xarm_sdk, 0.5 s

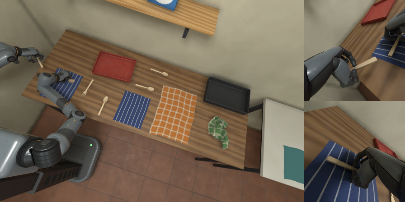R 580 84 2, 0 0 -100, 96 -26 0, 0, tips 17 32 107, 25 54 109, 6 44 65, -13 41 58. L 641 288 87, 0 -1 -100, -86 51 -1, 0, tips 17 -32 107, 25 -54 109, 6 -44 65, -13 -42 58. Base. Camera 168 -585 1146, 35 -2 -94, 24 -96 11
right.set_servo_cartesian([579.8, 84.5, 2.1, 180.0, -0.1, 74.7])
right.set_gripper_position(3)
right.move_thumb(17.0, 32.4, 107.2)
right.move_index(24.6, 54.4, 108.8)
right.move_middle(5.6, 44.1, 65.0)
right.move_ring(-13.4, 41.5, 58.1)
left.set_servo_cartesian([640.5, 288.1, 87.3, -179.5, -0.6, -120.5])
left.set_gripper_position(3)
left.move_thumb(17.1, -32.3, 107.1)
left.move_index(24.6, -54.3, 108.8)
left.move_middle(5.6, -44.1, 65.0)
left.move_ring(-13.4, -41.9, 58.5)
base.move(0.0, 0.0, 0.0)

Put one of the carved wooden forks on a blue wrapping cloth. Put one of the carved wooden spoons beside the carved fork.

right.set_servo_cartesian([579.7, 84.0, 2.0, 180.0, 0.0, 74.7])
right.set_gripper_position(107)
right.move_thumb(16.9, 22.6, 108.2)
right.move_index(25.8, 66.4, 108.9)
right.move_middle(5.6, 44.1, 69.0)
right.move_ring(-13.4, 40.5, 61.1)
left.set_servo_cartesian([640.5, 288.1, 87.5, -179.5, -0.6, -120.5])
left.set_gripper_position(0)
left.move_thumb(18.1, -36.6, 105.4)
left.move_index(24.6, -50.5, 106.7)
left.move_middle(5.6, -44.1, 64.9)
left.move_ring(-13.2, -41.2, 59.1)
base.move(0.1, 0.0, 0.0)
